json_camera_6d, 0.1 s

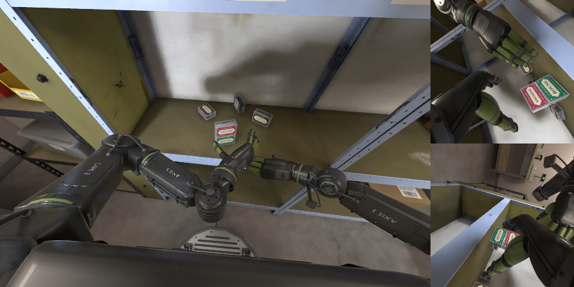R 170 64 568, -21 -38 90, -97 20 -14, 96, tips 15 -13 123, 21 106 124, 4 106 125, -12 107 122, -28 104 102. L 57 -8 482, -19 -65 73, -98 16 -11, 96, tips 15 12 123, 21 -105 124, 4 -106 125, -12 -107 122, -27 -102 104. Camera 543, 0 -62 -79
{"right": {"position": [0.170, 0.064, 0.568], "rotation": [0.130, 0.901, 0.413, -0.970, 0.202, -0.136], "gripper": 0.096, "thumb": [0.015, -0.013, 0.123], "index": [0.021, 0.106, 0.124], "middle": [0.004, 0.106, 0.125], "ring": [-0.012, 0.107, 0.122], "little": [-0.028, 0.104, 0.102]}, "left": {"position": [0.057, -0.008, 0.482], "rotation": [0.047, 0.739, 0.672, -0.980, 0.165, -0.114], "gripper": 0.096, "thumb": [0.015, 0.012, 0.123], "index": [0.021, -0.105, 0.124], "middle": [0.004, -0.106, 0.125], "ring": [-0.012, -0.107, 0.122], "little": [-0.027, -0.102, 0.104]}}

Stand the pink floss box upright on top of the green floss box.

{"done": true}
